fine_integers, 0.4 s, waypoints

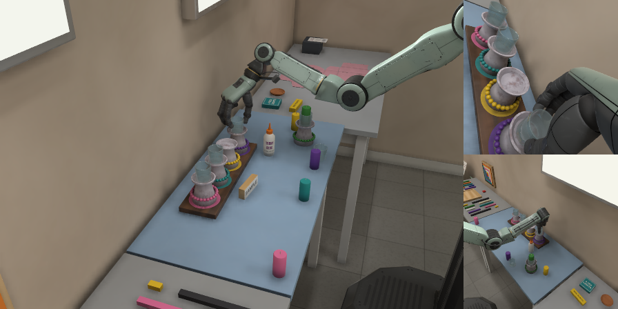R 767 52 961, 0 0 -100, 63 78 0, 42, tips 20 24 149, 31 85 149, 8 86 150, -13 51 67. Base. Camera 151 1353 1699, 38 -77 -52, -90 -44 -1
76723,5169,96126,10443,29625,23,4235,1957,2410,14877,3103,8492,14944,793,8619,14987,-1346,5129,6733,0,0,0

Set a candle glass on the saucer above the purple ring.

76725,5164,96018,10430,29608,44,5242,1952,1726,14881,3119,9130,14956,796,9376,14995,-1342,5090,6751,6,0,-2
